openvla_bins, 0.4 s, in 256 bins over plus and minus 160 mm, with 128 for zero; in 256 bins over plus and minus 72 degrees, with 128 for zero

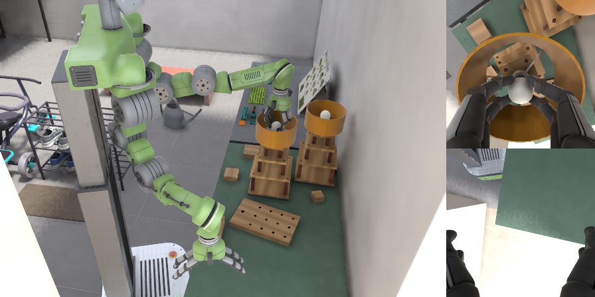R -42 379 1190, -1 81 59, 100 -5 8, 126, tips 19 -101 127, 18 102 129, -18 102 129, -18 -102 129. L 227 -98 1642, -1 81 59, 77 38 -51, 18, tips 20 16 145, 18 -18 145, -18 -20 145, -18 21 146. Base. Camera 1228, 1 -81 -59

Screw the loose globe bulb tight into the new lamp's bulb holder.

128 128 128 128 128 128 255 128 128 128 128 128 128 128 128 128 128 128 128 128 128 128 127 172 160 5 128 128 128 128 128 128 128 128 128 128 128 128 128 128 128
